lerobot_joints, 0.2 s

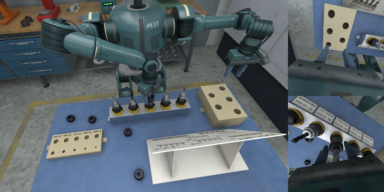R joints 116 10 -114 115 -73 63 55, 325 6 151, 1 0 -100, -65 76 -1, 50. L joints 101 91 -84 123 100 -105 29, 316 398 237, 0 0 -100, -8 -100 0, 46. Torso joints 425. Base. Camera 760 -64 690, -64 6 -77, 13 99 -3
{"right_j1.pos": 116.3, "right_j2.pos": 9.8, "right_j3.pos": -114.0, "right_j4.pos": 115.2, "right_j5.pos": -73.1, "right_j6.pos": 63.2, "right_j7.pos": 55.2, "right_grip.pos": 45, "left_j1.pos": 101.3, "left_j2.pos": 91.0, "left_j3.pos": -83.6, "left_j4.pos": 123.0, "left_j5.pos": 99.8, "left_j6.pos": -105.0, "left_j7.pos": 28.8, "left_grip.pos": 42, "t1.pos": 424.9, "forward.pos": 0.0, "left.pos": 0.0, "turn_left.pos": 0.0}

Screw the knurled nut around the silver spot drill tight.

{"right_j1.pos": 113.7, "right_j2.pos": 10.7, "right_j3.pos": -111.7, "right_j4.pos": 114.9, "right_j5.pos": -75.0, "right_j6.pos": 66.2, "right_j7.pos": 29.2, "right_grip.pos": 45, "left_j1.pos": 101.3, "left_j2.pos": 91.0, "left_j3.pos": -83.6, "left_j4.pos": 123.0, "left_j5.pos": 99.8, "left_j6.pos": -105.0, "left_j7.pos": 28.8, "left_grip.pos": 42, "t1.pos": 425.0, "forward.pos": -0.2, "left.pos": -0.2, "turn_left.pos": 0.0}
